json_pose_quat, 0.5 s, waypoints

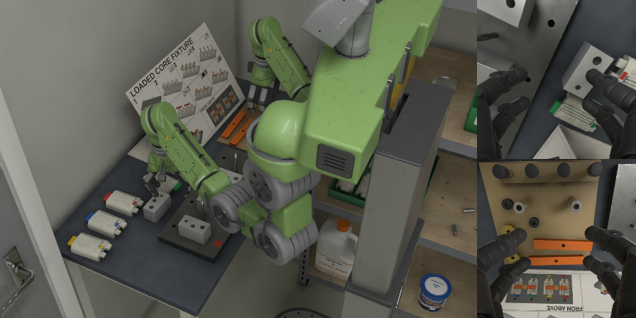R 390 -378 142, 0 0 -100, -1 100 0, 60, tips 18 -38 146, 18 38 147, -18 39 147, -18 -38 147. L 486 22 96, -1 0 -100, 91 41 -1, 60, tips 19 38 146, 18 -38 146, -18 -38 147, -18 38 146. Base. Camera -235 961 1355, 34 -63 -70, -89 -46 -2
{"right": {"position": [0.390, -0.378, 0.142], "rotation": [0.002, -0.005, 1.000, 0.001], "gripper": 0.060, "thumb": [0.018, -0.038, 0.146], "index": [0.018, 0.038, 0.147], "middle": [-0.018, 0.039, 0.147], "ring": [-0.018, -0.038, 0.147]}, "left": {"position": [0.486, 0.022, 0.096], "rotation": [0.006, -0.542, -0.840, 0.005], "gripper": 0.060, "thumb": [0.019, 0.038, 0.146], "index": [0.018, -0.038, 0.146], "middle": [-0.018, -0.038, 0.147], "ring": [-0.018, 0.038, 0.146]}, "base": [0.000, 0.000, 0.000]}

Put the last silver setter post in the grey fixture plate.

{"right": {"position": [0.391, -0.378, 0.142], "rotation": [0.001, -0.005, 1.000, 0.001], "gripper": 0.061, "thumb": [0.018, -0.039, 0.146], "ring": [-0.018, -0.039, 0.147]}, "left": {"position": [0.528, 0.040, 0.059], "rotation": [0.002, -0.722, -0.692, 0.001], "gripper": 0.061, "index": [0.018, -0.039, 0.146], "middle": [-0.018, -0.039, 0.147], "ring": [-0.018, 0.039, 0.146]}}
